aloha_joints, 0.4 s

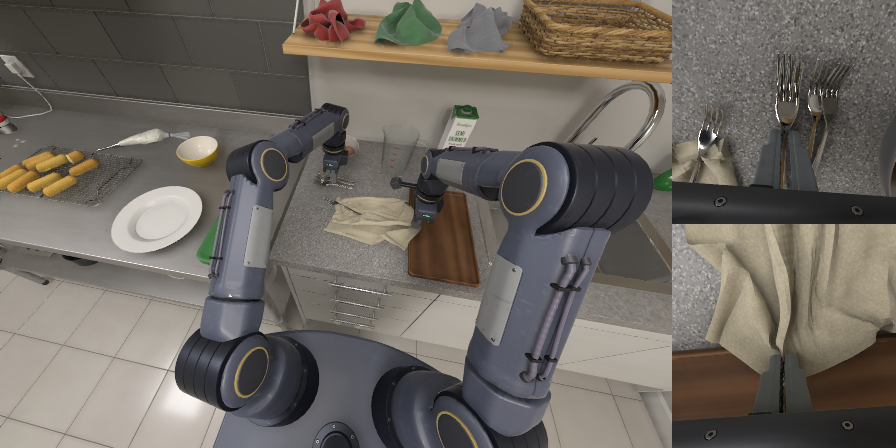R joints -27 43 -24 88 -5 55 102, 519 -133 44, 0 0 -100, 100 0 0, 2. L joints -4 65 11 41 -31 79 -74, 665 146 41, 0 0 -100, 100 1 0, 5. Torso joints 540. Base. Head 11 54. Camera 46 15 635, 58 12 -81, 20 -98 0
[-0.070, 1.138, 0.194, 0.709, -0.533, 1.387, -1.288, 0.04, -0.476, 0.759, -0.414, 1.527, -0.083, 0.958, 1.776, 0.02, 0.540, 0.000, 0.000, 0.000, 0.199, 0.937]

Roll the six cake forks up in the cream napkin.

[-0.060, 1.154, 0.190, 0.726, -0.536, 1.353, -1.282, 0.02, -0.476, 0.759, -0.413, 1.527, -0.083, 0.959, 1.776, 0.00, 0.540, 0.000, 0.000, 0.000, 0.199, 0.937]
